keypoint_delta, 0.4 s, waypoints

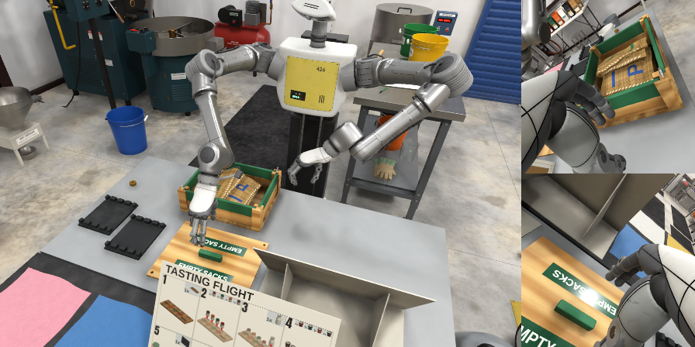R -148 793 762, 0 100 0, -32 0 -95, 97, tips 9 -5 134, 25 107 135, 7 108 136, -11 44 72. L 175 760 988, -8 100 0, 100 8 3, 50, tips 13 -18 134, 25 -84 135, 7 -83 135, -11 -84 131. Base. Camera 918, 1 60 80, 100 -2 0

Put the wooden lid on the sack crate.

R500525495490500471510500529t503515500i500482500m500483500r500500500 L500500500t500501500i500500500m500500500r500501500 B500500500
